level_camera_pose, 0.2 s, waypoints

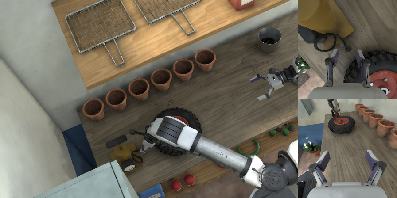R 288 1590 955, -91 38 -19, -20 0 98, 96. L -266 1671 732, -38 92 10, 27 0 96, 50. Camera 1750, -13 85 51, 99 15 0
R572898489409538481480500598096 L433918433462592510527500596050

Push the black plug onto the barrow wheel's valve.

R572898489409538482480500598096
